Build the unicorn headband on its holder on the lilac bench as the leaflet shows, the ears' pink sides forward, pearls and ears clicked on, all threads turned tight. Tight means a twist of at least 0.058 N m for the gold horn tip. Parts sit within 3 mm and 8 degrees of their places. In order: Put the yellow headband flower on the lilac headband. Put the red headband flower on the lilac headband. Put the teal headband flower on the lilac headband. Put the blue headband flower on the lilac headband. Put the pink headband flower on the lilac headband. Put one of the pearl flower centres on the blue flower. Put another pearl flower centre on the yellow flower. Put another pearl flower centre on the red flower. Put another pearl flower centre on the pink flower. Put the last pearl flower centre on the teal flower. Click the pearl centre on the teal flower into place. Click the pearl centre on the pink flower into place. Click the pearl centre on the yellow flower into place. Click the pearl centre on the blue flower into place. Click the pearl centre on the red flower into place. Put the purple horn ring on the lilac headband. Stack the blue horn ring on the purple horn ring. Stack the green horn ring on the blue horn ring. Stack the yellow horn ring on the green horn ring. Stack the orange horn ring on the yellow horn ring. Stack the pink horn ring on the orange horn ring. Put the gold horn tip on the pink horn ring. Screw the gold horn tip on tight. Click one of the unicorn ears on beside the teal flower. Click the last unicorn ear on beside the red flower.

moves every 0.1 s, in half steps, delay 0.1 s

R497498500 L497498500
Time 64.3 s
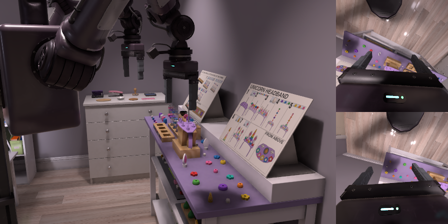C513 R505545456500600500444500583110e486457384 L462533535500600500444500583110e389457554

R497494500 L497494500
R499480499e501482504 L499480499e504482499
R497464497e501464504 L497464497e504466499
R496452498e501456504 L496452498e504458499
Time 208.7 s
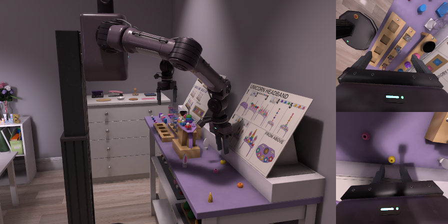C513 R556617546515599507461500592040e510508487 L494586667500600500575500567110e438487705

hold
R497498500500500500500
hold
R497500500e507496510
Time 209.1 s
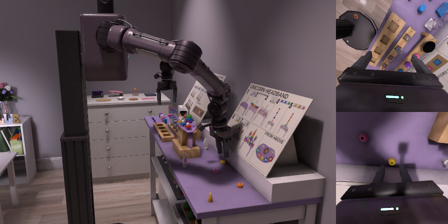C513 R556619545516598507462500592040e509511488 L494586667500600500575500567110e438487705

R497514500
R499530501
R497538497
R497534497
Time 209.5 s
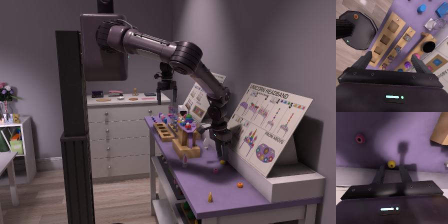C513 R556624546516599507462500592040e510512490 L494586667500600500575500567110e438487705

R499520499
R499506499
hold
R497498500500500500460
hold
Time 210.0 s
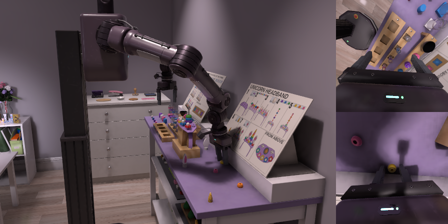C513 R556628546516599507462500592040e510514491 L494586667500600500575500567110e438487705

R499498499
hold
hold
hold
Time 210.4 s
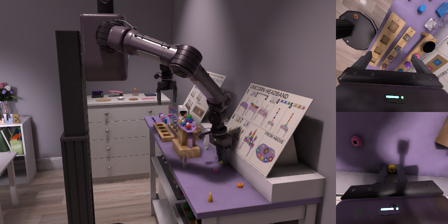C513 R556628546516599507462500592025e510514492 L494586667500600500575500567110e438487705

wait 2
R499474499
R497446500
R496420501500498500500e501458480
R491402505500494500500e502450482
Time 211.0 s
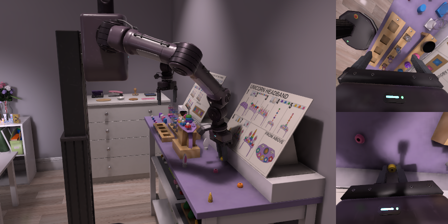C513 R556622546516598507462500592025e510512489 L494586667500600500575500567110e438487705

R479398516500486500500
R468406530500476500500
R459420538499468501500
R454430545499464501500
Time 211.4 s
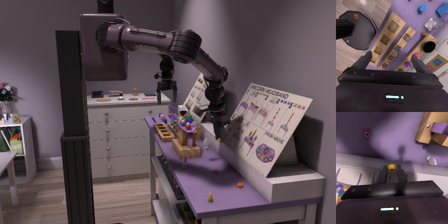C513 R552601549516598509452500588025e509501484 L494586667500600500575500567110e438487705

R453438546500464500500
R453442546500464500500e509470510
R451444545500462500500e512470516
R453444543499462501500e512474522
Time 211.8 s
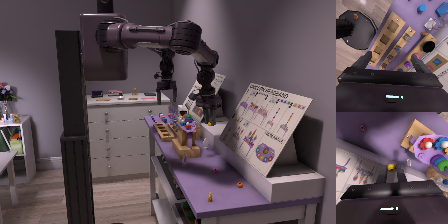C513 R542587560513598512430500571025e510495485 L494586667500600500575500567110e438487705

R453442543501464501500e510472523
R451442545501464501500e510472523
R453442543500464500500e511472530
R453444543500464500500e510454534
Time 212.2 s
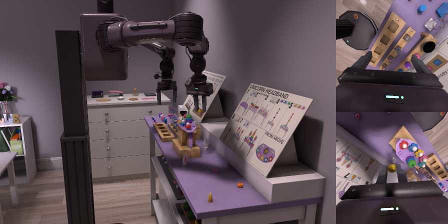C513 R532574570508598515412500548025e512489489 L494587667500600500575500567110e438487705

R456448540500466500500e508454536
R459454535500470500500e504456531
R471480524501478501500e503472527
R484506512501486501500e502484517
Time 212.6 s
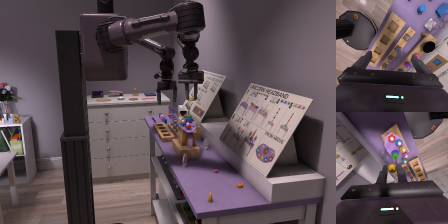C513 R523562579505598517403500524025e514479496 L494586668500600500575500567110e438487705

R493510504e502496511
hold
hold
hold
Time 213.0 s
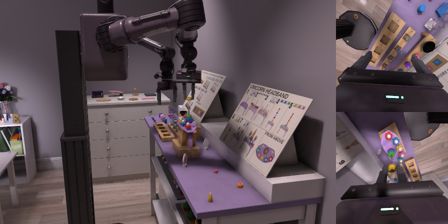C513 R521564581503598517402500518025e514477498 L494586667500600500575500567110e438487705

R497516497
R497530494
R497528494
R499520496
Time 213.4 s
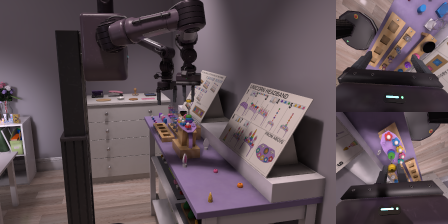C513 R520566581503598517402500518025e514479498 L494586667500600500575500567110e438487705

R497514497
R497516497
R499526499
R499536499
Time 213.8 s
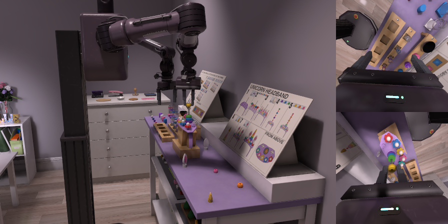C513 R520571581503598517402500518025e515481498 L494586667500600500575500567110e438487705

R499540496
R499538496
R499526499
R499510499500500500510
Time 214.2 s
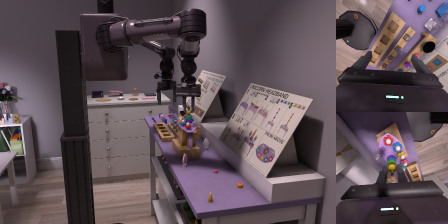C513 R520580581503598517402500518025e516486499 L494586668500600500575500567110e438487705

R497502497499500499508
hold
hold
hold
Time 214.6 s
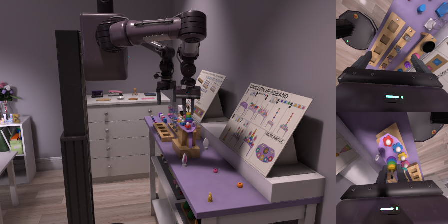C513 R520581581503599517402500518029e516487500 L494586667500600500575500567110e438487705

hold
hold
hold
R497474497e497480500
R499448496500500500504
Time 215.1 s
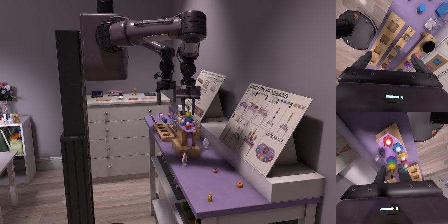C513 R520581581503599517402500518033e516487500 L494586667500600500575500567110e438487705

R502428490500502500500
R507424480500504500500
R518454457499510501500
R528494433497516503500
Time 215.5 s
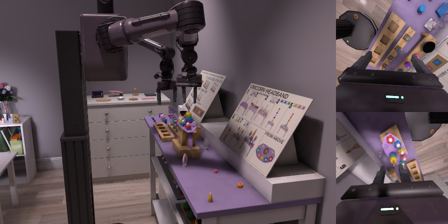C513 R522566578504599517402500520037e514479496 L494586668500600500575500567110e438487705

R538528420496518501500e480510448
R541546414496520501500
R539554415496520501500
R538556414496520501500
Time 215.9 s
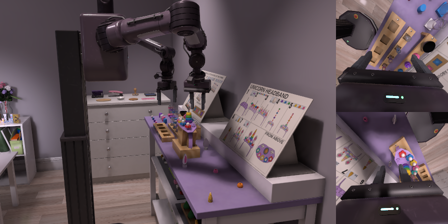C513 R530573560504599513406499534037e509481485 L494586667500600500575500567110e438487705

R538556414496520501500
R539556415496520501500e483520472
R536556415494520503500e487516480
R538554417496520501500e489518485
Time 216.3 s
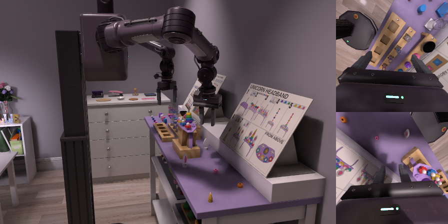C513 R539586542504599509412499548037e504487476 L494586667500600500575500567110e438487705

R538554417496520501500
R538554417496520501500
R536554418496520501500
R536554418496520501500
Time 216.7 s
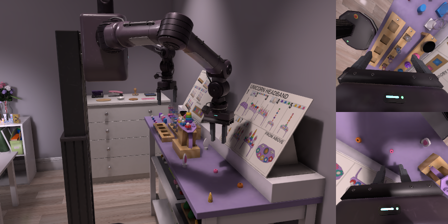C513 R548598523503600505421499561037e501491472 L494586667500600500575500567110e438487705

R538554417497520503500
R538554417497520503500e515524516
R536554418496520501500e517524522
R535550422496520501500e517530525
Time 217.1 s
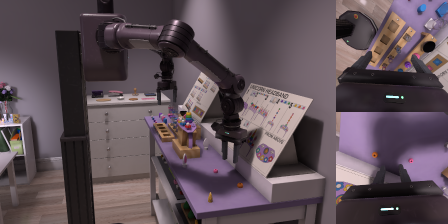C513 R556611504501600502431499573037e502497473 L494586667500600500575500567110e438487705

R527540438497516503500e517528528
R519528456499510501500
R509514478
R502502493499502499500
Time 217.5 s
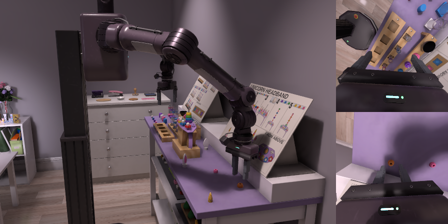C513 R562620492499600500439499580037e505502478 L494586667500600500575500567110e438487705

hold
hold
hold
hold
R497498503
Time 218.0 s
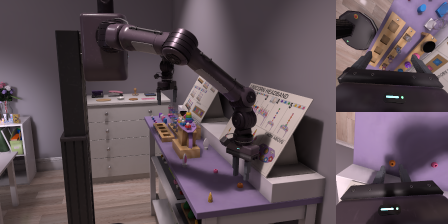C513 R562620492500600500440500580037e505503478 L494586667500600500575500567110e438487705

hold
hold
hold
R497516500
R497532500
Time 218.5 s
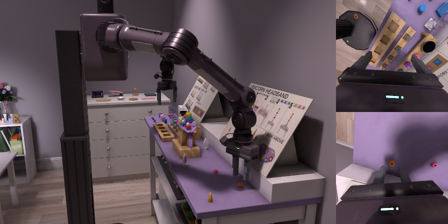C513 R562620492500600500440500580037e505503478 L494586667500600500575500567110e438487705

R497538500
R499534499
R497520500
R497506500
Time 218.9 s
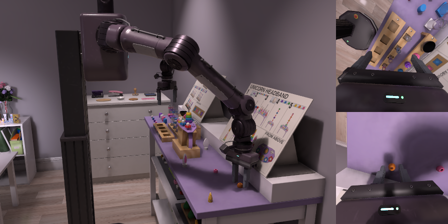C513 R562628492500600500440500580037e506508481 L494586667500600500575500567110e438487705

hold
R497498500500500500463
hold
hold
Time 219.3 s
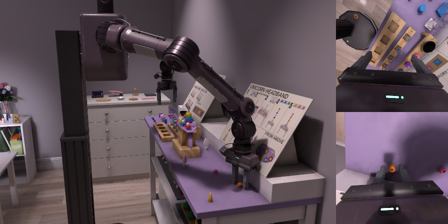C513 R562629492500600500440500580037e506509482 L494586667500600500575500567110e438487705

hold
hold
hold
hold
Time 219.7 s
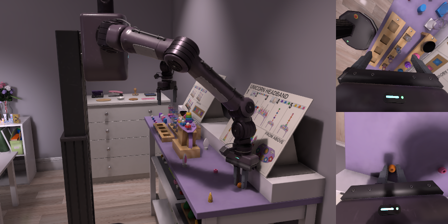C513 R562629492500600500440500580022e506509482 L494586667500600500575500567110e438487705

hold
R497478503
R494458508500498500500
R483448532500494500500
R471448557500490500500
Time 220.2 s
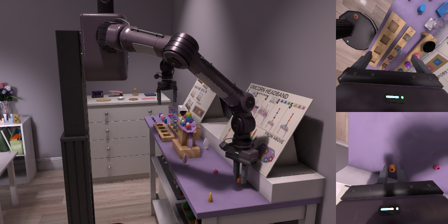C513 R562623493500600500439500579022e505506480 L494586667500600500575500567110e438487705

R464446571500486500500e500468492
R461444579500484500500e503468497
R460442580500484500500e503470500
R460442580501484501500e505472506
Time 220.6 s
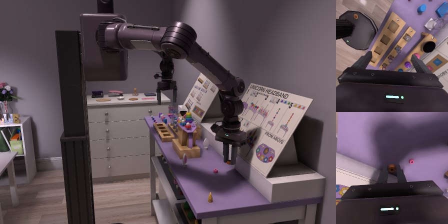C513 R554611510501600500431500572022e504498476 L494586667500600500575500567110e438487705

R460442580500484503500
R460442580499484501500
R460442580500484500500
R460442580500484500500
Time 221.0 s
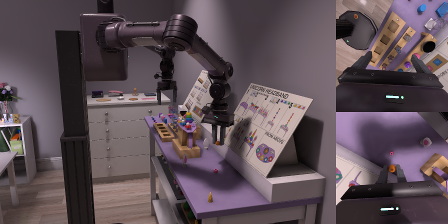C513 R546598528500600500422500563022e505492477 L494586667500600500575500567110e438487705

R461442582500484500500
R460444580501484501500e522476539
R460442580501484501500e523468546
R460442580500484500500e524472553
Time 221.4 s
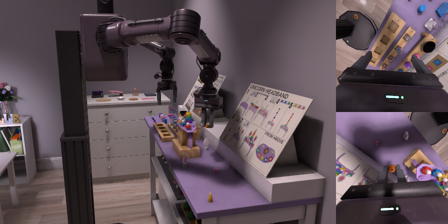C513 R537585546500600500415500553022e509487483 L494586667500600500575500567110e438487705

R460442580500484500500e523460560
R460444580501484501500e518450565
R461442579501484501500e512442573
R461442576500484500500e508450571
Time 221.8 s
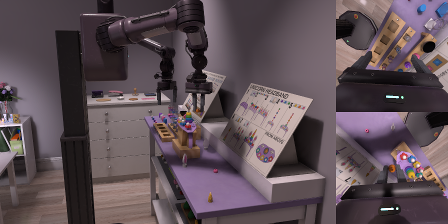C513 R529573565500600500409500542022e513478495 L494587667500600500575500567110e438487705

R463448572500486500500e506462565
R466458564501488501500e499460564
R478482544501490501500e498470548
R488506522
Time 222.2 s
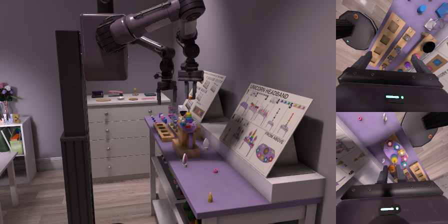C513 R522562580500600500405500532022e514467510 L494586668500600500575500567110e438487705

R494510505
hold
hold
hold
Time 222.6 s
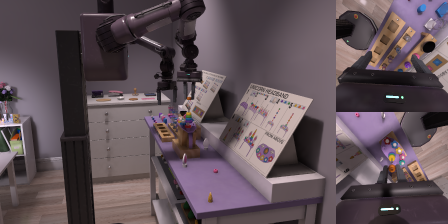C513 R521564582499600500405499531022e514467513 L494586667500600500575500567110e438487705

hold
hold
hold
R499500496
hold
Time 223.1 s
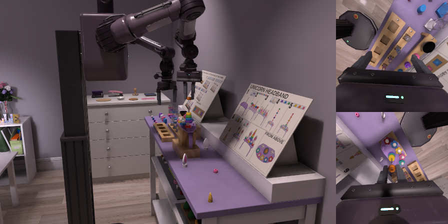C513 R521564582499600500405499531022e514467513 L494586668500600500575500567110e438487705

hold
R497498497
hold
R497504497
R497512494
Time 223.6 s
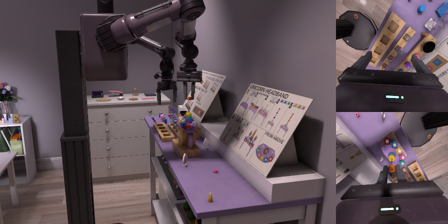C513 R521564582499600500405500531022e514467513 L494586667500600500575500567110e438487705

R496518493
R496518493
R497518494
R497516497
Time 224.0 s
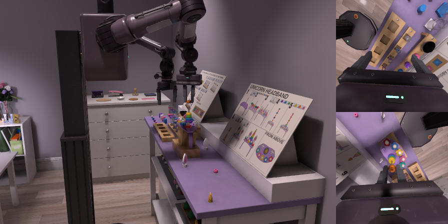C513 R520568581499600500405499531022e515469513 L494586667500600500575500567110e438487705

R497514497
R497514497
R499524499
R499542499
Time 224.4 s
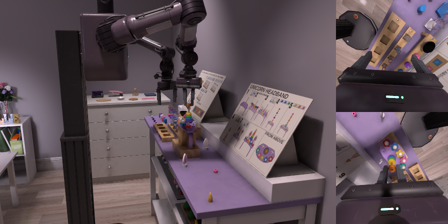C513 R520572581499600500405499531022e516471514 L494586667500600500575500567110e438487705

R499542496
R500524497
R499506499501500499510
R496500498500498500508
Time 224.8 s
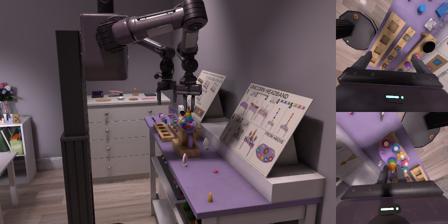C513 R521579581499600500405499531022e517475515 L494586667500600500575500567110e438487705

hold
R497498497500500500500
hold
hold
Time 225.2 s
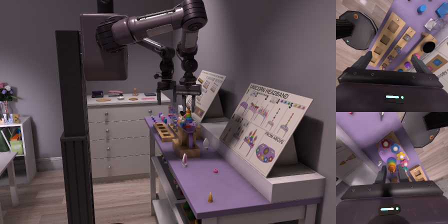C513 R520579581499600500405499530030e517475515 L494586668500600500575500567110e438487705

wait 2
R499476499e496482501
R499454496500500500503
R502446485
R510452469
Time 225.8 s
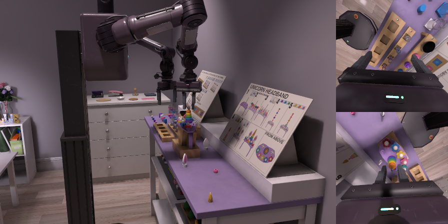C513 R520574581499600500405499530030e516472514 L494586668500600500575500567110e438487705

R521482446
R530518426
R532542417e491516446
R532550417
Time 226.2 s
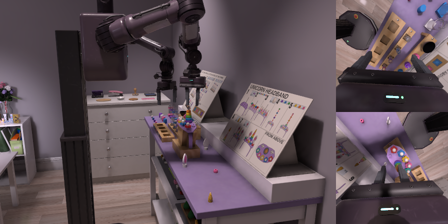C513 R525570570499600500405499530033e514470503 L494586667500600500575500567110e438487705

R532550419
R532550419
R532550417500498497500e485538448
R532552417e484554447
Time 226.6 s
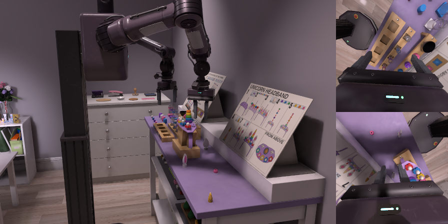C513 R532582552499600500405499530033e511475491 L494586667500600500575500567110e438487705

R532552417e482554451
R533554418e485542465
R530560426e487546474
R524570437e490560477
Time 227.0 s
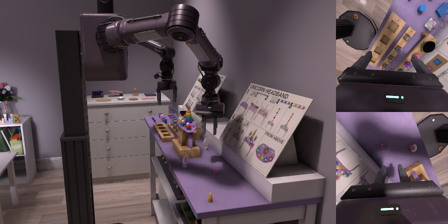C513 R540594534500600500404500529033e507486480 L494586667500600500575500567110e438487705

R518582454e500562497
R511588471e509548516
R503574486
R499554496
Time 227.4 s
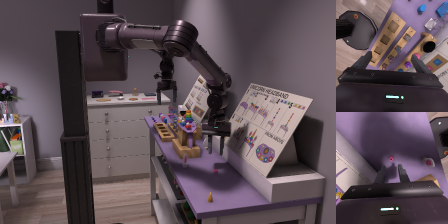C513 R544612523499600500404500529033e506498478 L494586667500600500575500567110e438487705

R499530499
hold
hold
hold
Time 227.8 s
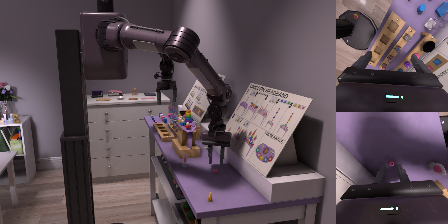C513 R545620523500600500404500529033e507501480 L494586667500600500575500567110e438486705

R497498500
hold
hold
R499498501
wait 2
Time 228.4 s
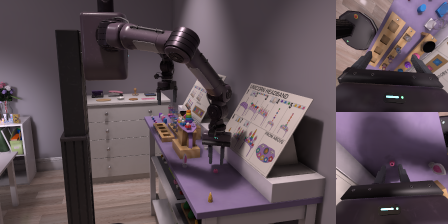C513 R545620523500600500404500530033e507501480 L494586667500600500575500567110e438486705

hold
R499516499
R499532499
R496538498
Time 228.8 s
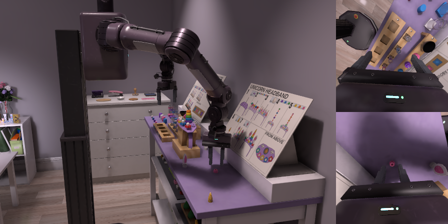C513 R545622523500600500404500529033e507502481 L494586667500600500575500567110e438486705

R497536500
R499522499
hold
hold
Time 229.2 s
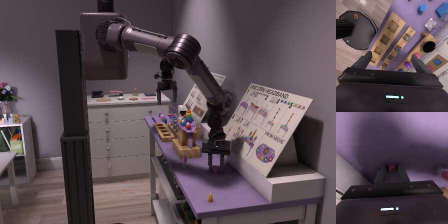C513 R545628523500600500404500529033e508506484 L494586667500600500575500567110e438486705

R497498500500500500467
hold
hold
hold
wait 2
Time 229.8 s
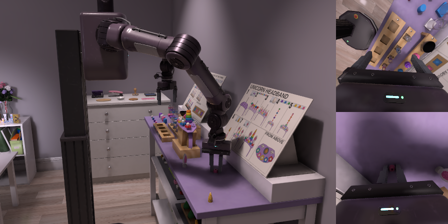C513 R545628523500600500404500530019e508506484 L494586667500600500575500567110e438486705

hold
hold
R497478500
R494456505
R488442525500498500500
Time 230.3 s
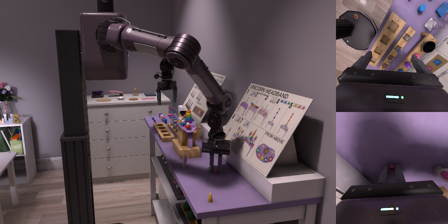C513 R544627523500600500404500529018e507506483 L494586667500600500575500567110e438486705

R478438547e508470506
R473432562500496500500
R470428565
R470428565499496501500
